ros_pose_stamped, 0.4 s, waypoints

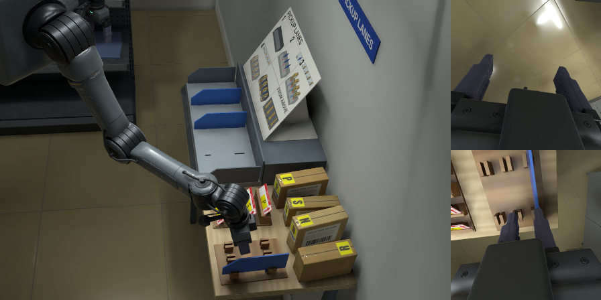R 180 -740 132, 18 -14 -97, -62 -78 0, 26. L 537 315 154, 0 0 -100, 0 -100 0, 94. Base. Camera -573 -1225 1397, 56 43 -71, 66 -75 7
right_pose: {position: {x: 0.1799, y: -0.7398, z: 0.1322}, orientation: {x: 0.938, y: -0.328, z: 0.108, w: 0.038}}
right_gripper: {position: 0.0258}
left_pose: {position: {x: 0.5370, y: 0.3152, z: 0.1538}, orientation: {x: -1.000, y: 0.000, z: 0.000, w: 0.000}}
left_gripper: {position: 0.0940}
base: {forward: 0.0000, left: 0.0000, turn_left: 0.000}

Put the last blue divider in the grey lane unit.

right_pose: {position: {x: 0.1737, y: -0.7555, z: 0.0907}, orientation: {x: 0.938, y: -0.328, z: 0.108, w: 0.038}}
left_pose: {position: {x: 0.5368, y: 0.3149, z: 0.1537}, orientation: {x: -1.000, y: 0.000, z: 0.000, w: 0.000}}
base: {forward: 0.0000, left: -0.0001, turn_left: 0.000}
